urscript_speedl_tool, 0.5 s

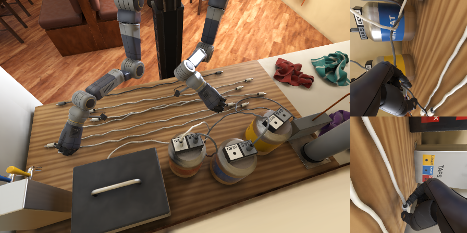R -462 706 261, -71 67 -23, 30 -2 -95, 2, tips 14 34 124, 16 60 125, 6 44 67, -10 40 59, -21 40 54. L 211 661 461, 72 67 19, -28 2 96, 12, tips 15 -27 124, 15 -66 125, 7 -44 74, -10 -40 66, -21 -39 59. Base. Camera 736, 0 85 52, 100 0 0

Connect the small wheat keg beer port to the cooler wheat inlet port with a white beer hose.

speedl(in_tool([-0.196, 0.008, -0.005, 0.00, 0.00, 0.00]), a=5) # right
rq_move(254) # right
set_thumb([-0.002, -0.018, 0.008]) # right
set_index([-0.004, 0.016, 0.008]) # right
set_middle([0.000, 0.002, -0.005]) # right
set_ring([0.000, 0.002, -0.003]) # right
set_little([-0.001, 0.001, -0.003]) # right
speedl(in_tool([0.000, 0.000, 0.000, 0.00, 0.00, 0.00]), a=5) # left
rq_move(222) # left
set_thumb([0.000, 0.000, 0.000]) # left
set_index([0.000, 0.000, 0.000]) # left
set_middle([0.000, 0.000, 0.000]) # left
set_ring([0.000, 0.000, 0.000]) # left
set_little([0.000, 0.000, 0.000]) # left
set_base([0.000, 0.000, 0.000])
